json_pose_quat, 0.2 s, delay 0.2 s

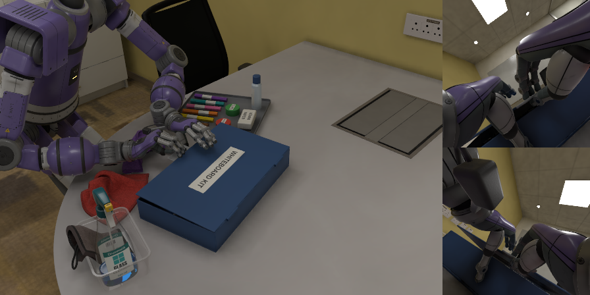R 470 -145 89, 90 13 -42, 42 7 91, 0, tips 16 40 124, 20 54 125, 5 55 124, -12 53 121. L 521 -119 78, 66 -41 -63, -54 31 -78, 96, tips 15 16 121, 21 -104 125, 4 -106 125, -12 -107 122. Base. Camera 966 -1147 847, -28 78 -56, 95 32 -4
{"right": {"position": [0.470, -0.145, 0.089], "rotation": [0.353, 0.548, 0.640, 0.406], "gripper": 0.000, "thumb": [0.016, 0.040, 0.124], "index": [0.020, 0.054, 0.125], "middle": [0.005, 0.055, 0.124], "ring": [-0.012, 0.053, 0.121]}, "left": {"position": [0.521, -0.119, 0.078], "rotation": [0.208, -0.446, 0.783, -0.379], "gripper": 0.096, "thumb": [0.015, 0.016, 0.121], "index": [0.021, -0.104, 0.125], "middle": [0.004, -0.106, 0.125], "ring": [-0.012, -0.107, 0.122]}, "base": [0.000, 0.000, 0.000]}

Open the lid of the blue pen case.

{"right": {"position": [0.462, -0.142, 0.087], "rotation": [0.344, 0.549, 0.646, 0.404], "thumb": [0.021, 0.076, 0.103], "index": [0.019, 0.032, 0.113], "middle": [0.005, 0.044, 0.119], "ring": [-0.011, 0.048, 0.119]}, "left": {"position": [0.529, -0.120, 0.080], "rotation": [0.220, -0.442, 0.777, -0.391], "gripper": 0.092, "thumb": [0.009, 0.006, 0.123], "index": [0.021, -0.105, 0.124], "ring": [-0.012, -0.107, 0.121]}}
